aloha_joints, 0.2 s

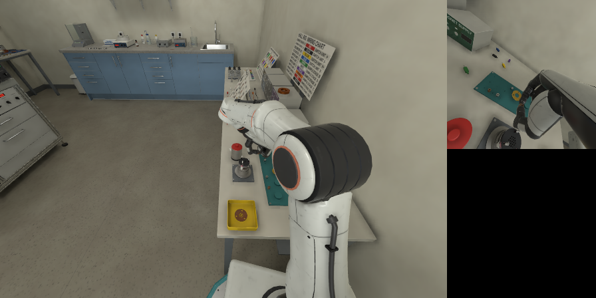R joints -28 22 91 -68 97 89, 610 133 126, 3 -4 -100, 20 -98 4, 0, tips 25 51 154, 27 78 157, 9 62 90, -14 59 80, -31 59 73. Torso joints 459. Camera 23 176 682, 72 17 -68, 23 -97 0
[-0.496, 0.391, 1.596, -1.181, 1.693, 1.555, 0.00, 0.025, 0.051, 0.154, 0.027, 0.078, 0.157, 0.009, 0.062, 0.090, -0.014, 0.059, 0.080, -0.031, 0.059, 0.073, 0.459]

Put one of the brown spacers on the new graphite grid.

[-0.564, 0.387, 1.603, -1.181, 1.746, 1.578, 0.00, 0.026, 0.057, 0.152, 0.027, 0.073, 0.154, 0.009, 0.063, 0.089, -0.014, 0.060, 0.080, -0.030, 0.059, 0.072, 0.459]
